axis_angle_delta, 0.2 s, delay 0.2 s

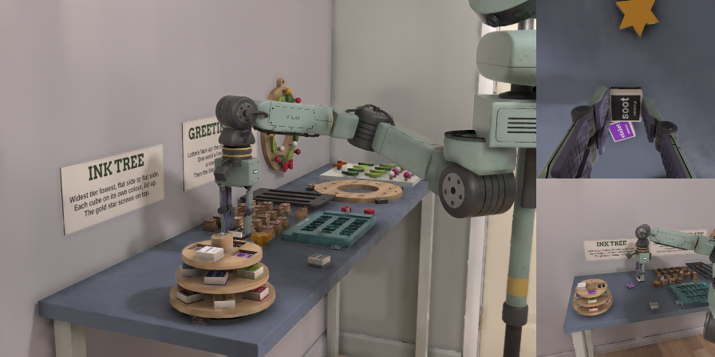R 711 -66 70, 0 0 -100, -96 27 0, 33. Camera 445 1316 450, 14 -97 -19, -99 -14 0

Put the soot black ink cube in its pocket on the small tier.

position: -1.3 8.5 4.7; rotation: -0.43 0.87 0.23 0.1; gripper: 1.8
